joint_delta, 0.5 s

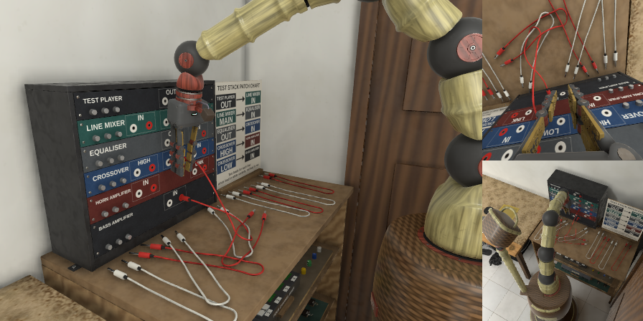R joints 4 18 21 79 -7 52 33, 703 -77 214, 16 -11 -98, 55 84 -1, 25. Torso joints 139. Base. Camera 396 724 461, 18 -95 -27, -98 -18 0

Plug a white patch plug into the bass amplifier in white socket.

R468561551497458413717500 B500500500
